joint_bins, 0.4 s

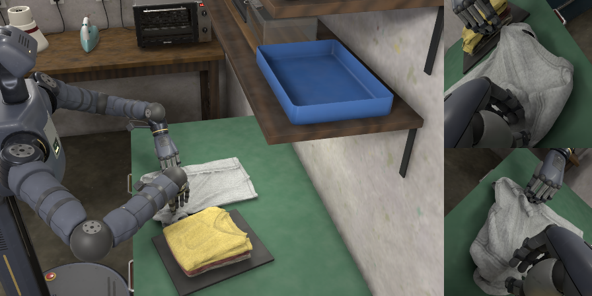R joints 76 60 -85 109 105 -56 -44, 459 -176 865, 1 0 -100, 9 100 0, 13, tips 15 33 124, 21 60 125, 4 61 125, -13 61 122, -28 63 109. L joints 42 41 -51 109 77 -67 -30, 457 86 818, 1 -6 -100, -18 98 -6, 15, tips 15 -32 125, 21 -62 125, 4 -61 125, -13 -62 122, -27 -64 109. Torso joints 634. Base. Camera 387 -1309 1856, 17 81 -56, 98 -22 -2

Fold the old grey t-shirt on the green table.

134 129 130 133 121 130 151 23 128 128 128 128 130 129 128 128 128 128 128 128 128 128 128 133 129 131 132 132 122 133 54 128 127 128 129 128 129 128 128 128 128 128 128 128 128 128 128 128 128 128
